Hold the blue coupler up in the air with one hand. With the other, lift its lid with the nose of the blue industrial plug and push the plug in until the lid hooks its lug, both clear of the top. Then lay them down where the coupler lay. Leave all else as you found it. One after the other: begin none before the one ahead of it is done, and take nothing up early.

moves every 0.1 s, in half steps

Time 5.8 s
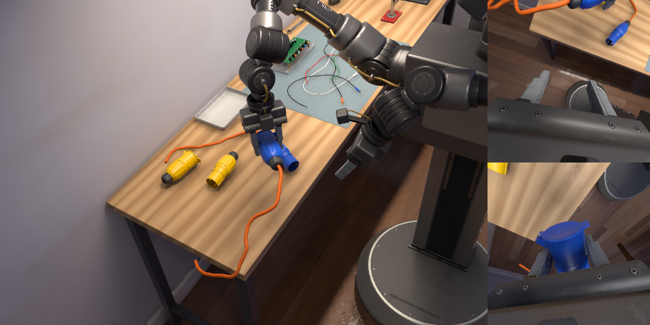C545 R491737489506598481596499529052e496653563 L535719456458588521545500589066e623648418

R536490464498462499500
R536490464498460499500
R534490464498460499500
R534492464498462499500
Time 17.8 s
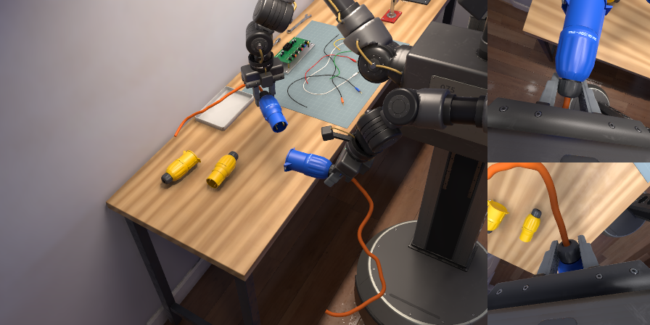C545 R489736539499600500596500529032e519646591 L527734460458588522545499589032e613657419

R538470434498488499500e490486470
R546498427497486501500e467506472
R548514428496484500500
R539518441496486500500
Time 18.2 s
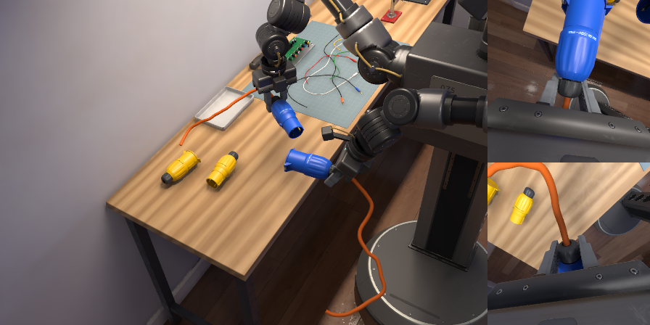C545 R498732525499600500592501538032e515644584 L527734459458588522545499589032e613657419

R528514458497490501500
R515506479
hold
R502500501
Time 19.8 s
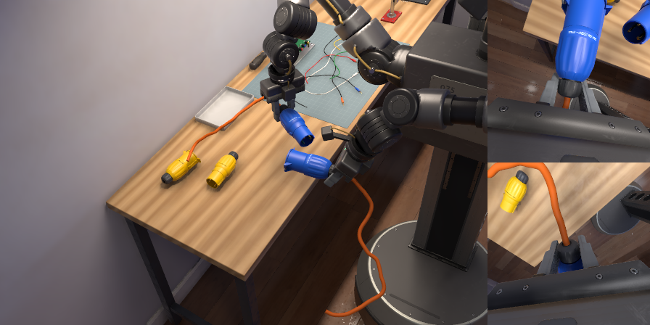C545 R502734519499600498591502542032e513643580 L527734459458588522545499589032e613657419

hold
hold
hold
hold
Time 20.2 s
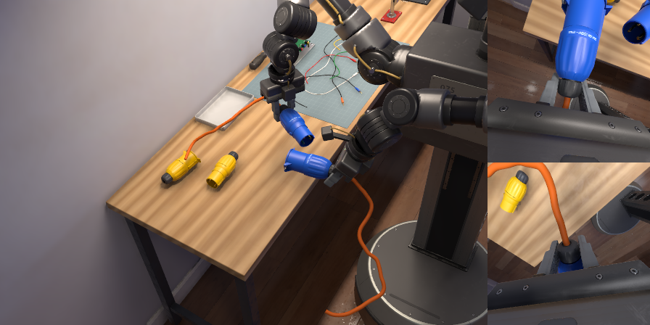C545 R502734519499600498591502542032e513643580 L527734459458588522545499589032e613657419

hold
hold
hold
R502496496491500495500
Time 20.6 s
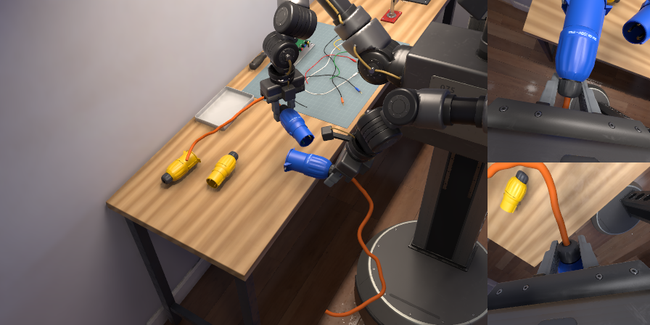C545 R502734519499600498591502542032e513643580 L527734459458588522545499589032e613657419

R504496493483500494500
R502496483485500495500
R498498472
R495498462
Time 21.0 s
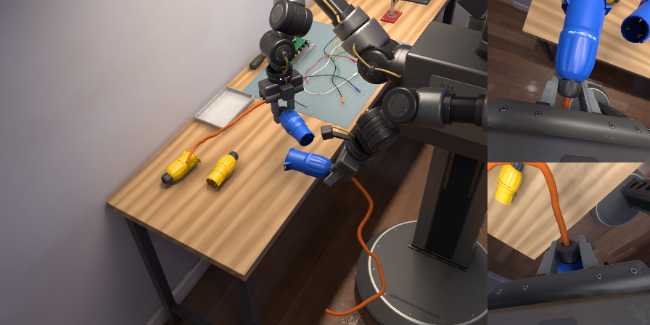C545 R502733516503599490591502542032e511647584 L527734460458588522545500589032e613657419

R495498457
R495496466
R493496478
R492498489
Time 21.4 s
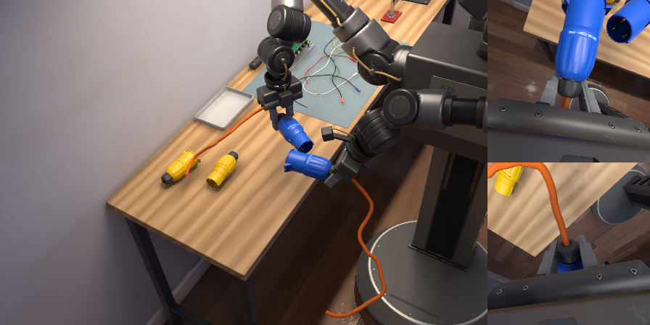C545 R500733509503600491591502542032e509645577 L527734459458588522545499589032e613657419

R493498492
R491498495
R488498501
R483498507
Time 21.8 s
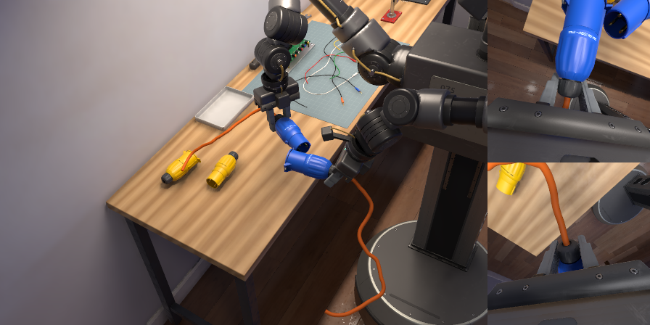C545 R498733508503599490590502543032e508645576 L527734459458588522545499589032e613657419

R476498508
R468498502500498500500
R462498494501494503500
R456498485501488503500
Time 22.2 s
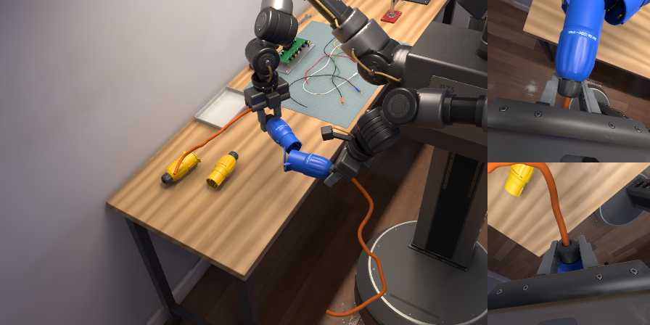C545 R491733509503600491589502546032e507646574 L527734460458588521545499589032e613657419

R452498480501484503500
R452498476499480502500
R452498471499478502500
R456498467499478502500
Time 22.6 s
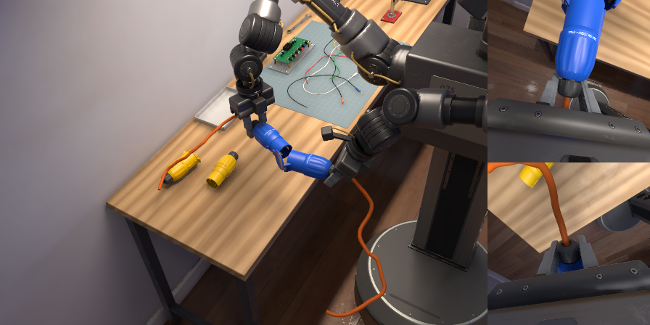C545 R483733504504600491582502557032e504645567 L527734459458588521545499589032e613657419

R463496463499480502500
R471496460499480502500
R476496459499480502500
R486498461499480502500
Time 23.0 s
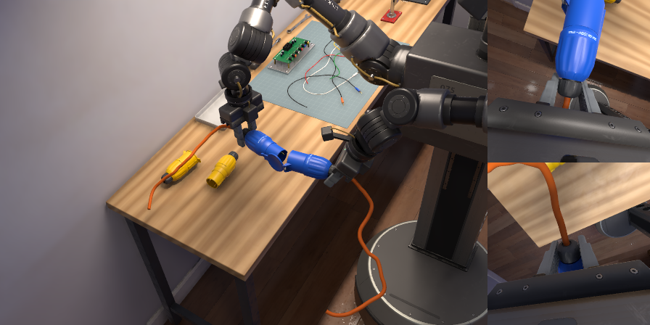C545 R476733495505600492572502570032e502643557 L527734459458588521544499590032e613657419

R496498464499478502500e489504465
R496496469499476502500e487510473
R490496475499474502500e489508474
R488498480500472500500e488508476
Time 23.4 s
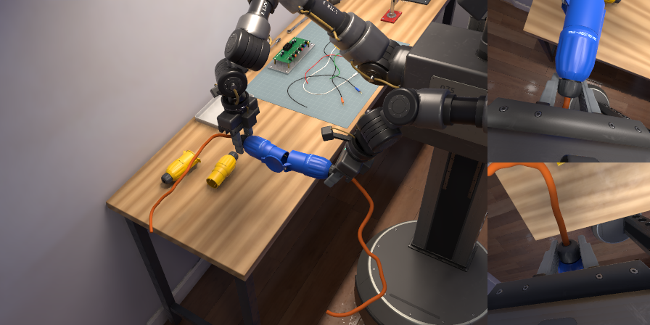C545 R474732490505600493558502581032e500644550 L527734459458588521545499590032e613657419

R490498479500474500500e487510478
R497498480497480501500e491508482
R502498483497486501500e498502486
R505498491500492500500e500498491
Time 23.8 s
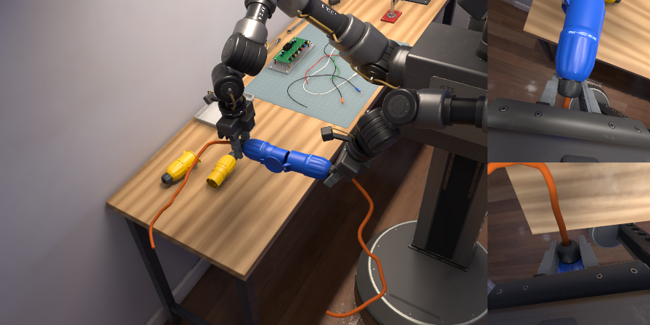C545 R474733486506600494546503589032e499645546 L527734459458588521545499590032e613657419

hold
hold
L502500501
hold
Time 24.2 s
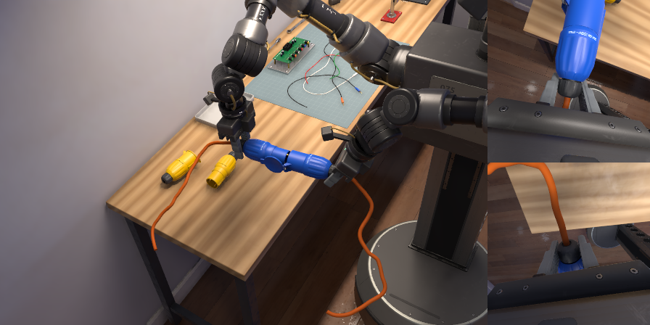C545 R474733486507600494546502589032e498645545 L527734459458588521545499590032e613657419

hold
hold
hold
hold
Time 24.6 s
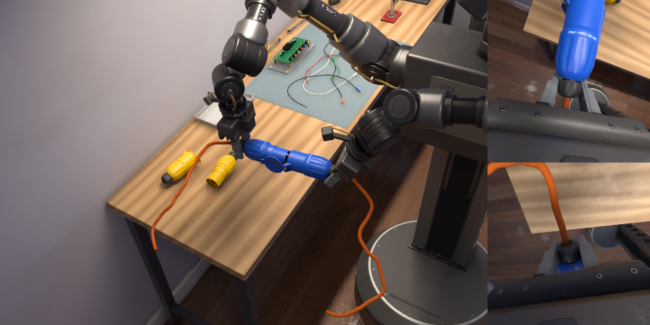C545 R474732486506600494546502589032e498645545 L527734459458588522545499590032e613657419

hold
hold
hold
hold
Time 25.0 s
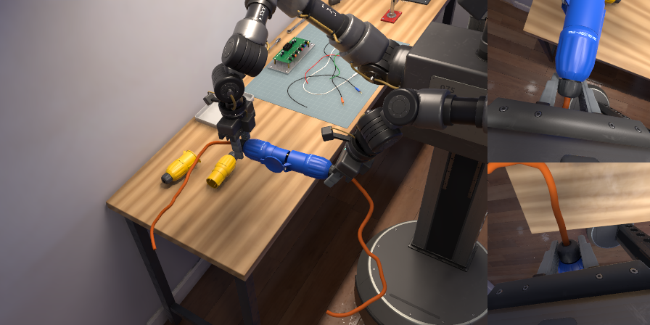C545 R474732486506600494546502589032e499645545 L527734459458588522545499590032e613657419

hold
R504498497499500502500
R507498495499498502500
R510498494
R510498494
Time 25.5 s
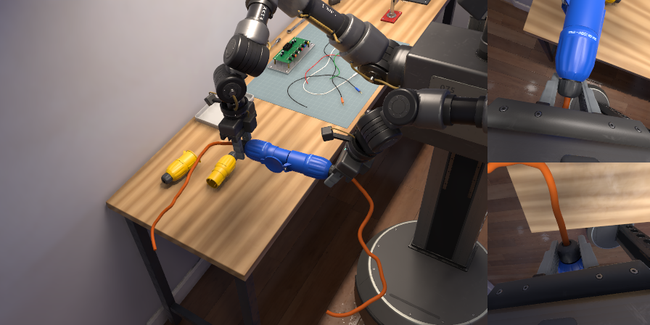C545 R475733485506600494544503590032e499645545 L527734459458588521544499590032e613657419

R509498496
R507498495
R509498496
R508498497
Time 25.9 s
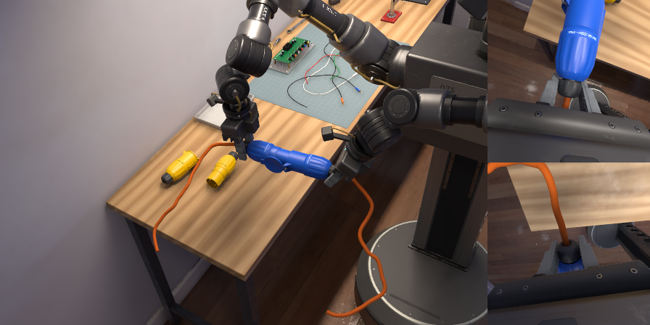C545 R476733484506600494545503589032e499645545 L527734459458588521544499590032e613657419

R505498498
hold
hold
hold
R512498495
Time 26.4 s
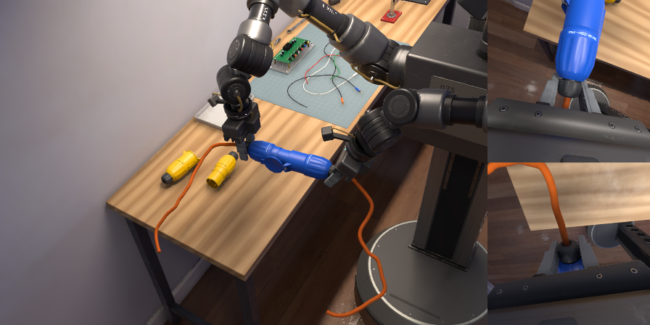C545 R477733484506600494545503589032e499645545 L527734459458588521545499590032e613657419

R521498490e494506499
R521498490e491510500 L498498504
R513498491e490512502 L493498505
R513498493e496508500 L487498509
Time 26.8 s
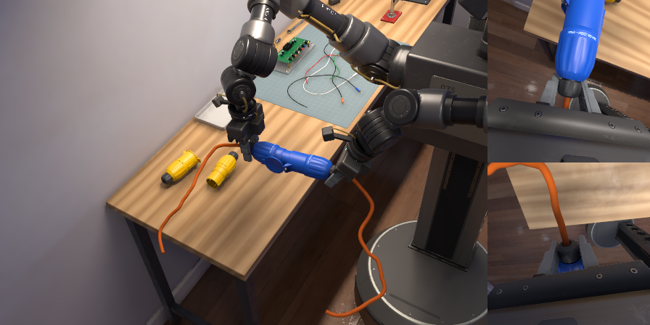C545 R479733483505600495545502589032e498646545 L528734459458588521545499589032e613657419

R515498492 L484498510
R517498493 L486498511
R521496490 L483496512
R522496487498502499500 L479496514
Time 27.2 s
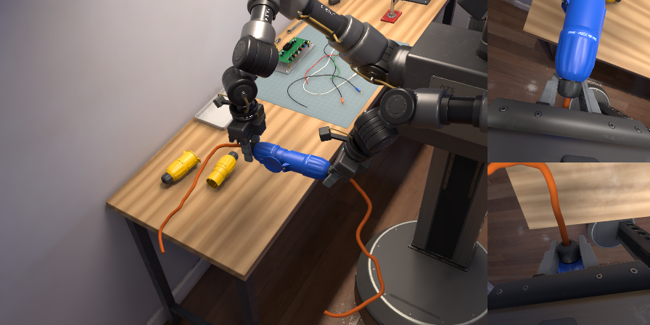C545 R480733483505600495546502589032e498646545 L526734459459589521545500589032e612658421

R522498487498506499500 L478496516
R525498486496496498500 L474496520
R526498484496488498500 L474496520
R530498481496490498500 L471494521
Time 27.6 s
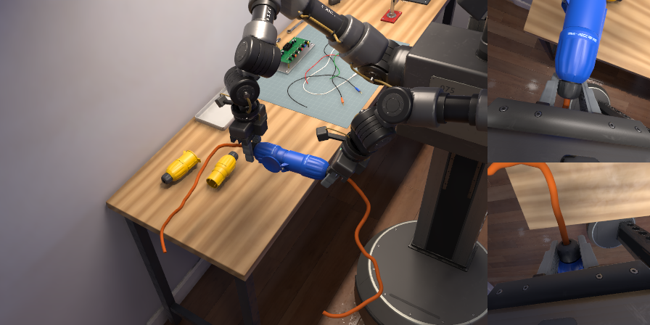C545 R481733482504600495546502589032e498646544 L525734460460589520545500589033e611658422

R534498481497496496500 L469492522
R533498483
L473494522
hold
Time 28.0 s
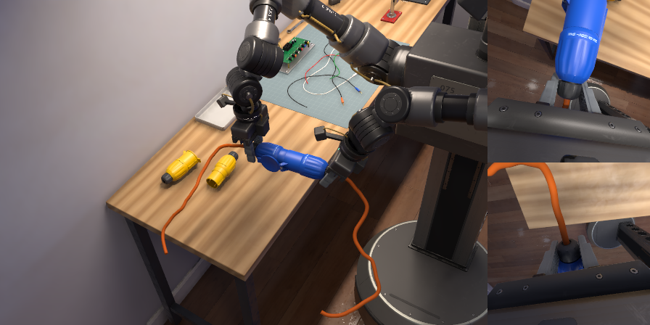C545 R482732482503600496546502589032e498646544 L525734460461590520545500589033e611658423

hold
L474494520
hold
hold
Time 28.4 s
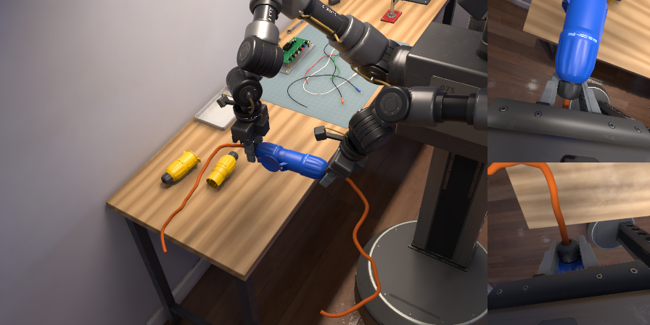C545 R482732482503600496546502589032e498646544 L525734460461590520545500589033e611658423

hold
hold
hold
hold
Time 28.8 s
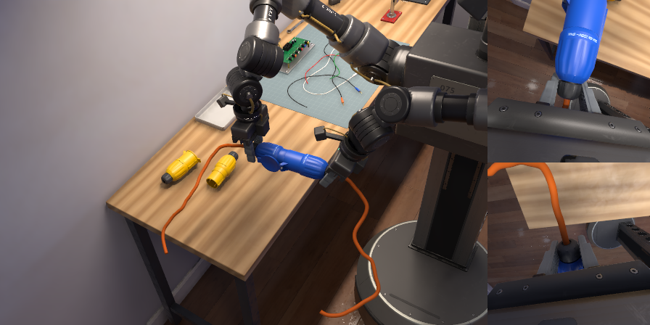C545 R482732482503600496546502589032e498646544 L525734460461590520545500589033e611658423

hold
hold
L474494520503500508517
hold
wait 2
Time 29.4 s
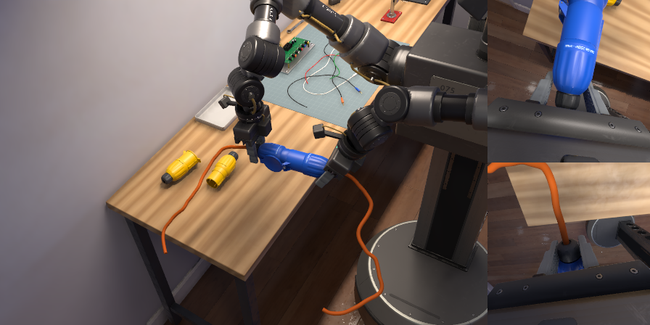C545 R484732481504600495545502589033e498645544 L523734461459589521546500589052e610658424

hold
hold
Le491514495
L492498507501500503496e488524492
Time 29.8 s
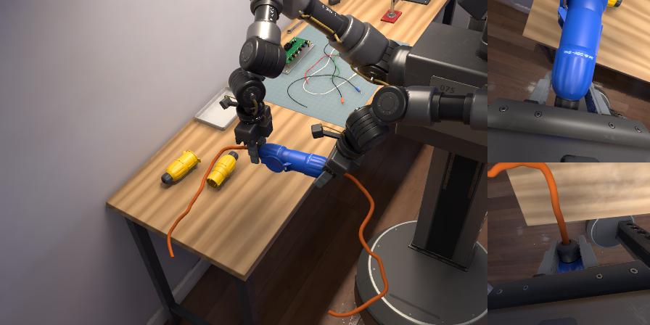C545 R484733481504600495545502589033e498645544 L522734462458589521545500589053e609659423

R513498491 L483500512e481530497
R522498487 L471502517502500501500e476528512
R529498483 L464502522
R531498482 L465504525500502500490
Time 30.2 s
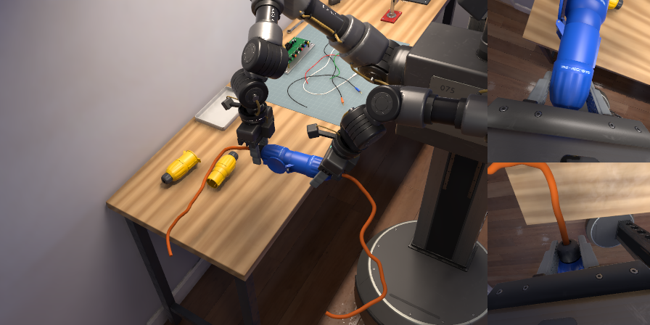C545 R485733480504600496545502589033e499645542 L520734463458589521544500590054e606663424

R527498487 L472502519501500503500
L478500516
R519496489
hold
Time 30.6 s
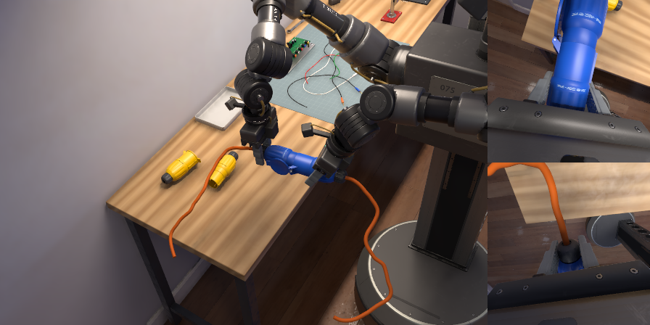C545 R487733479504600496545502589033e499645542 L517735464459589521545500589054e604664426

hold
hold
hold
hold
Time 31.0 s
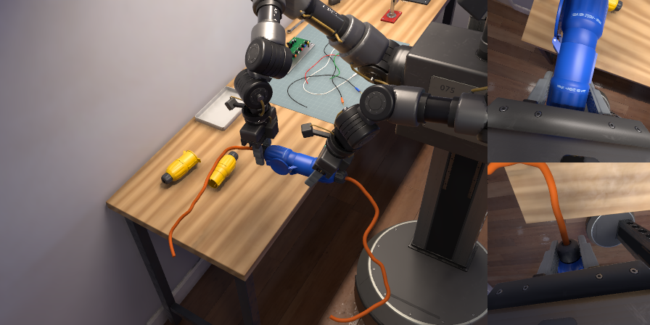C545 R487733479504600496545502589033e499645542 L517735464459589521545500589054e604664426

hold
hold
hold
hold
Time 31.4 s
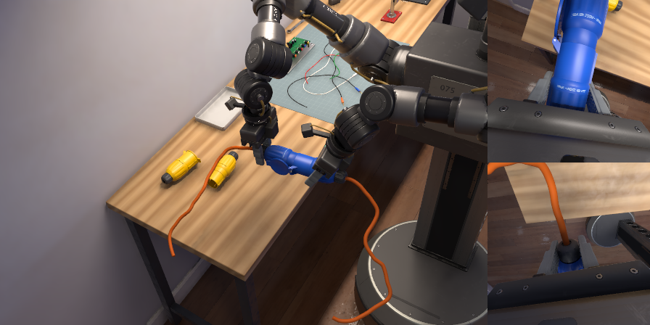C545 R487733479504600496545502589032e499645542 L517735464459589521545500589054e604664426

hold
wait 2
R511498492 L491498509
R508498493 L496498507
R505498496 L499498506
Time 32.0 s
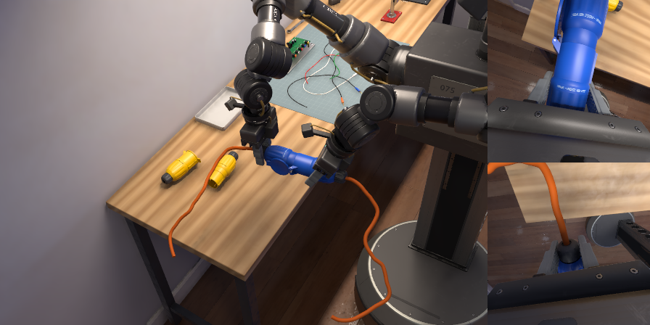C545 R487733479504600496545502589032e499645542 L517735464459589520544500590054e604664426

R503498499 L503498504
R500498500 L504498502
R497498501 L504498500
hold
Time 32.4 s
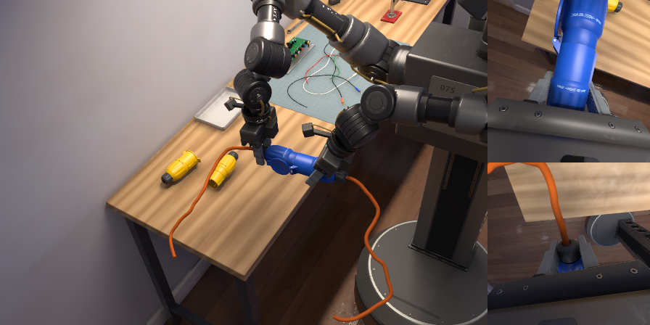C545 R487733479505600495544502590032e499645543 L517735464458588521544500590054e604664426

hold
R502498501
hold
hold
R498498499500500500500
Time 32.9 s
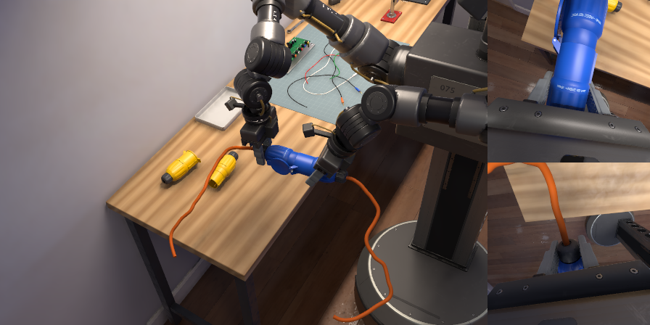C545 R488733479505600495545502590032e499645543 L517735464458588521544500590054e605664425

R500498500
hold
R502498501
hold
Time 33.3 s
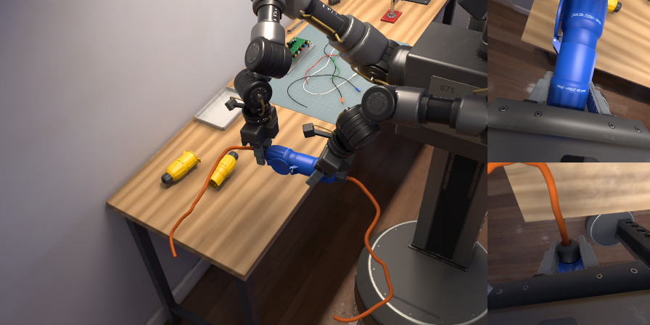C545 R488733479505600495545502589032e499645543 L518735464458588521545500590054e605665425

R500498500497502501540
R500500500500500500540
R500500500500500500540
R502500501500498500538
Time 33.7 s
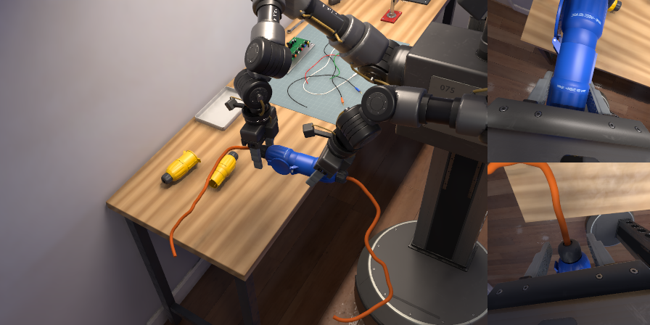C545 R487733479505600495545502589061e499645543 L518735464458588521545500589054e605665425

hold
R502498501500500500500
hold
hold
hold
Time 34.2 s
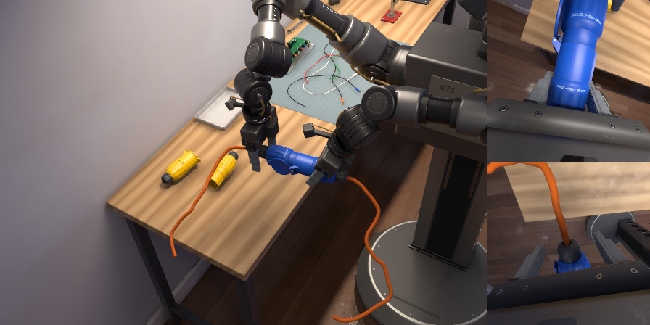C545 R488732479505600495545502590084e499645543 L518735464458588521545500589054e605665425

R516502490498500495500 L503498499500500500500
R540504473496498489500 L503498499498500499500
R561504464494498486500 L503498499496500495500
R570502459495500484500 L503498499496500495500
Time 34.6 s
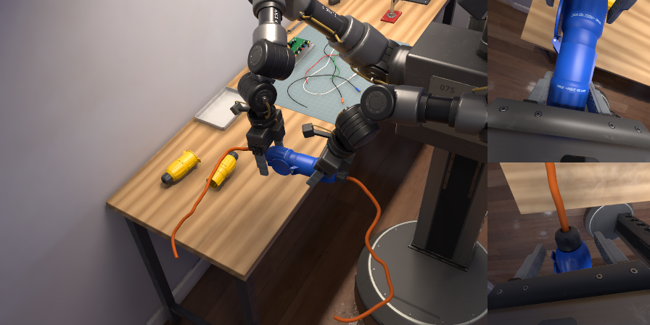C545 R494733475511599493544501590084e498646541 L518735464460589520545500589054e604664426

R555500472497500487500 L502498501497500496500e494504508
R528500485
R509500496
R503500499498500499460
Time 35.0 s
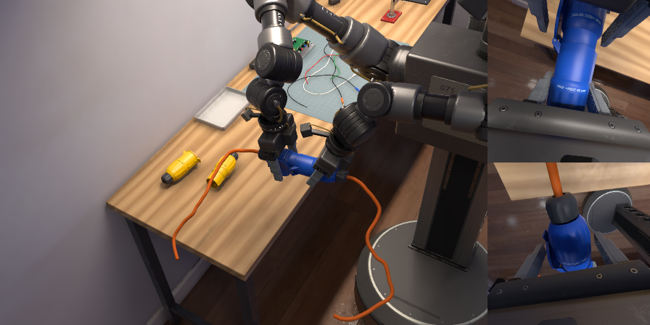C545 R501733471516598492544500590084e497646539 L518735464462591519545500589054e603665428

R502500501498500499460
R502498501500500500460
R500498500500500500460
R500498500500500500460
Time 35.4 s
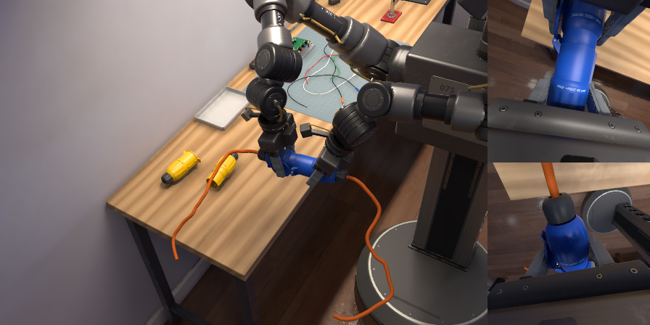C545 R501733471517598492544500590060e497646539 L518735464462591519544500590054e603665428

R500500500499500502460
R500500500499500502460
R500498500500500500460
L502496501
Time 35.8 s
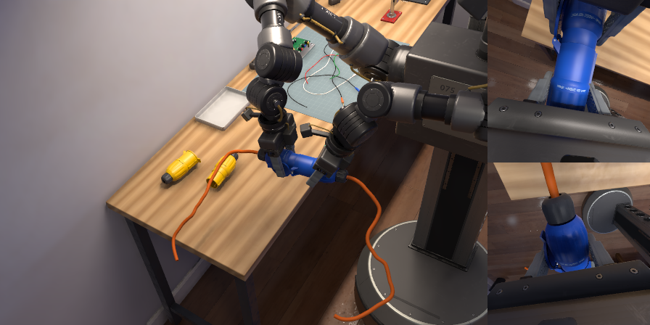C545 R501733471516598492544500590059e497646539 L518735464462591519544500590054e603665428

hold
hold
hold
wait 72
L502498501499502502526
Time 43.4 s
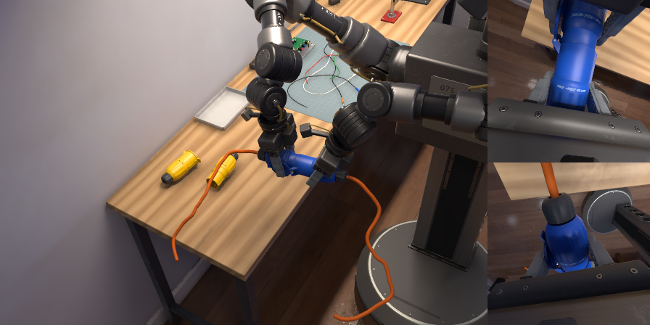C545 R501733471516598492544500590059e497646539 L518735464462591519544500590054e603665428

hold
hold
hold
hold
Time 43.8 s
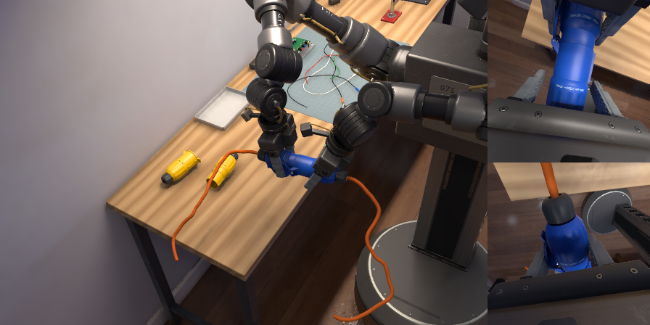C545 R501734471516598493544500590059e497646539 L518735464462590519545500589080e603665428

hold
L504492500
L511476496
L521458490
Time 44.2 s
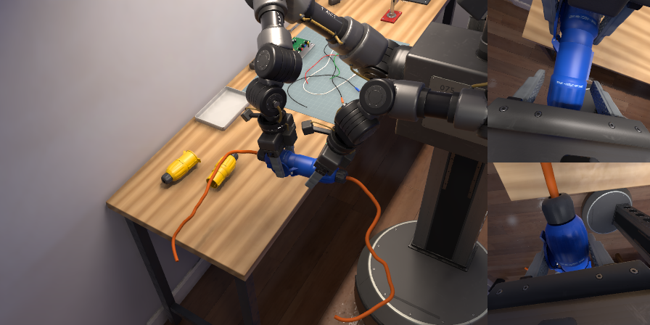C545 R501734471516598492544500590059e497646539 L519732464462590519545500589080e604663427

L536440482
L548434475
L564442467
L569458466
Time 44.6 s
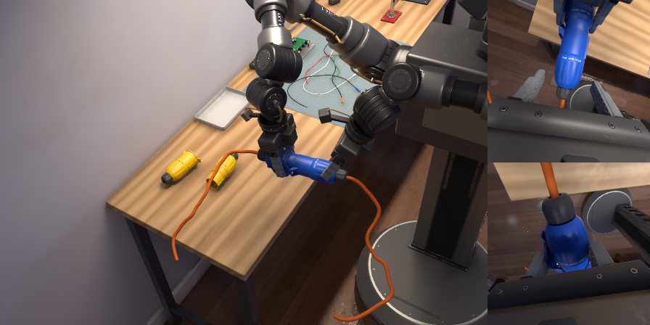C545 R501734471516598492544500590059e497646539 L529721458461590519545501589080e613655422

L560470470
L542482479
R500498500 L521492490
hold
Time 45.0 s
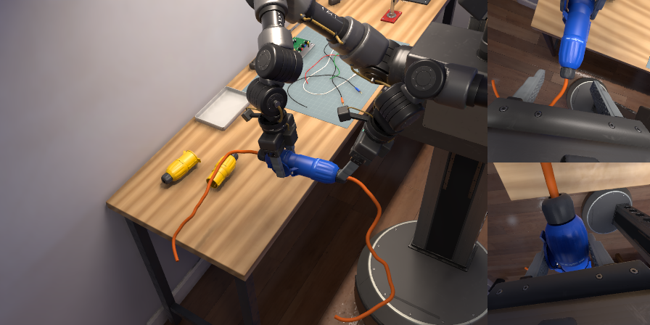C545 R501734471516598492544500590059e497646539 L537717455461590519545500589080e621652415

hold
L502500501
hold
hold
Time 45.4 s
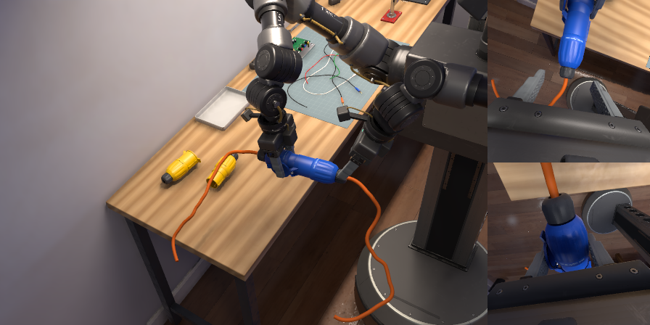C545 R501734471516598492544500590059e497646539 L537717455461590519545500589080e621652415

hold
hold
hold
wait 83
R499496502498506499500
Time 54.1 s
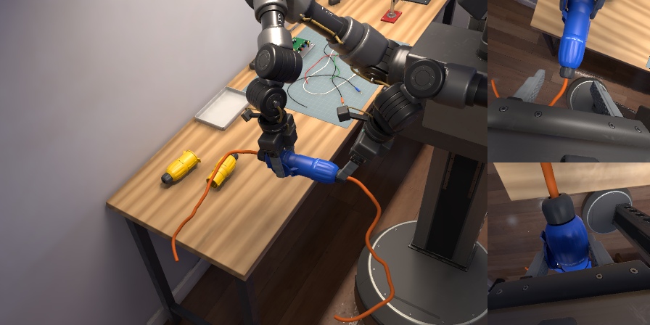C545 R501734471516598492544500590059e497646539 L537717455462590519545500589080e621652415

R496494507498512499500
R492492512498522499500
R489490517497530501500
R488488519499536502500
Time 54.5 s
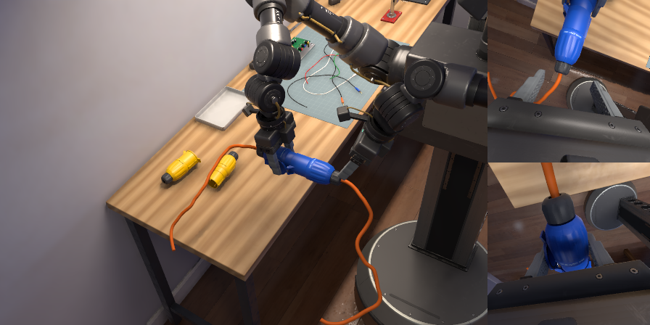C545 R500733473515598490556500583059e497647543 L537717455462590519545500589080e621652415

R486488520500538500500
R485488521498540499500
R485488521498540499500
R485488521499538502500
